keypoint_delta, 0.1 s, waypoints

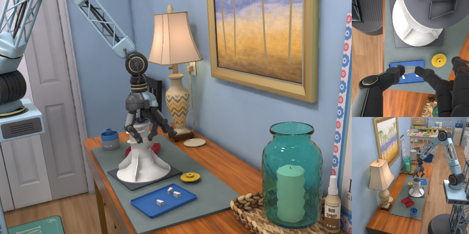R -154 430 1329, 0 100 -1, 89 0 46, 20, tips 0 -24 175, 30 101 174, 0 19 177, -30 107 171. Camera 1414, -2 26 96, 100 8 0

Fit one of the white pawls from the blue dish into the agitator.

R492470520510500506485500495t500511496i500500500m500485495r500500500
